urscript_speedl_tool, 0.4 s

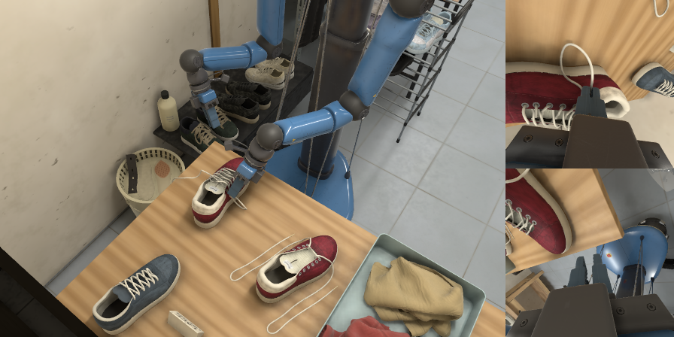R -113 1119 1006, 29 88 -37, -49 47 73, 13. L -39 1133 735, -46 83 -30, -35 -49 -80, 3. Base. Camera 2039, 1 81 59, 100 -2 0

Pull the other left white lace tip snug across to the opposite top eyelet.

speedl(in_tool([0.000, 0.000, 0.000, 0.00, 0.00, 0.00]), a=5) # right
rq_move(221) # right
speedl(in_tool([-0.003, 0.000, 0.000, 0.00, 0.00, 0.00]), a=5) # left
rq_move(220) # left
set_base([0.000, 0.000, 0.000])
